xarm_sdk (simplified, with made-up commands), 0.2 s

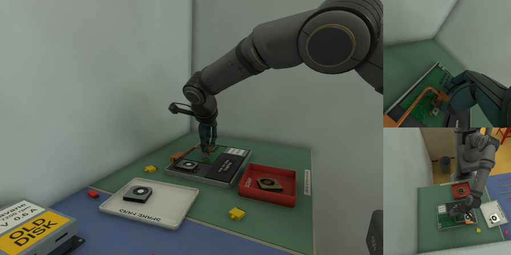R 568 -233 44, 5 -1 -100, -3 -100 1, 17, tips 13 23 104, 19 52 106, 4 53 105. Base. Camera 313 401 284, 42 -87 -26, -90 -44 2
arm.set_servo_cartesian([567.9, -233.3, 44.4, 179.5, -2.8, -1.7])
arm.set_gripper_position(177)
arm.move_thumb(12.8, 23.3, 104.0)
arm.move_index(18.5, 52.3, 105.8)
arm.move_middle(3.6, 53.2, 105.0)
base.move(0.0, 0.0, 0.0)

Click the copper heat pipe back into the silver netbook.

arm.set_servo_cartesian([568.0, -233.0, 37.3, 179.6, -2.8, -1.7])
arm.set_gripper_position(22)
arm.move_thumb(14.6, 39.5, 99.2)
arm.move_index(17.4, 39.7, 101.4)
arm.move_middle(3.7, 48.2, 103.4)
base.move(-0.1, 0.0, 0.0)
